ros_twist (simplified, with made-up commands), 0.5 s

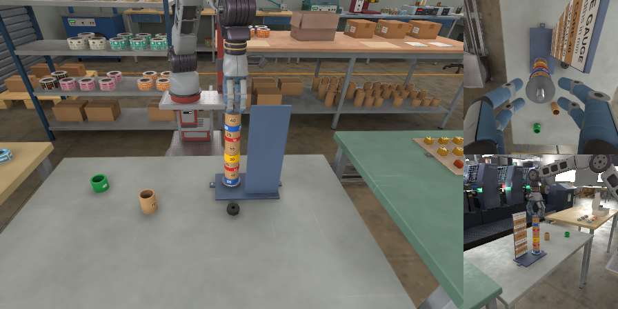R 901 219 1052, 0 0 -100, 100 8 0, 56, tips 19 -36 146, 18 36 146, -18 37 146, -18 -36 146. Base. Camera 1618 167 1368, -82 6 -57, 5 100 2

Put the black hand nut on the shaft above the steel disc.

twist: {linear: {x: 0.162, y: -0.023, z: 0.029}, angular: {x: 0.47, y: 0.02, z: -0.16}}
gripper: {position: 0.053}
thumb: {thumb_x: 0.001, thumb_y: 0.003, thumb_z: 0.003}
index: {index_x: 0.000, index_y: -0.003, index_z: 0.002}
middle: {middle_x: 0.000, middle_y: -0.004, middle_z: 0.002}
ring: {ring_x: 0.000, ring_y: 0.002, ring_z: 0.002}
cmd_vel: {linear: {x: 0.000, y: 0.000}, angular: {z: 0.000}}
